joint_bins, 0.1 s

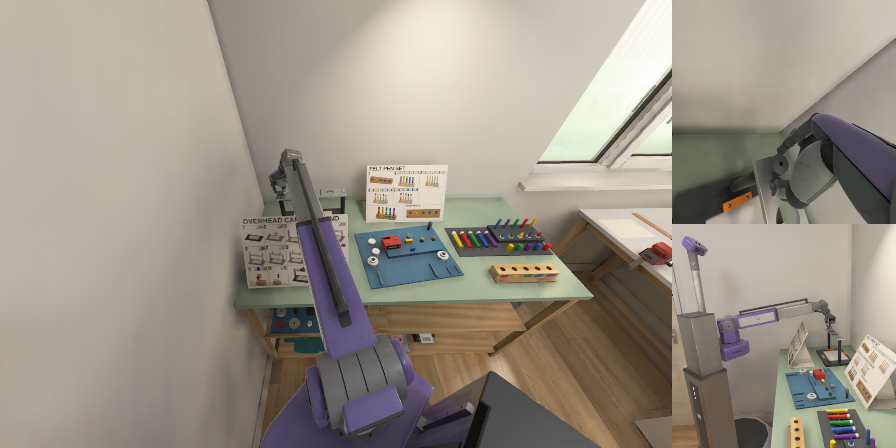R joints 32 95 256 21 -64 -36, 786 -369 1047, 0 0 -100, 100 1 0, 14, tips 10 24 122, 21 69 123, 7 35 81, -8 30 73, -18 31 64. Torso joints 683. Base. Head -49 44. Camera 11 108 1667, 48 -54 -69, -75 -66 0

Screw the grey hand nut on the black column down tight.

128 128 128 128 128 128 11 126 130 128 130 126 128 128 128 128 128 128 128 128 128 128 128 128 128 128 128 128
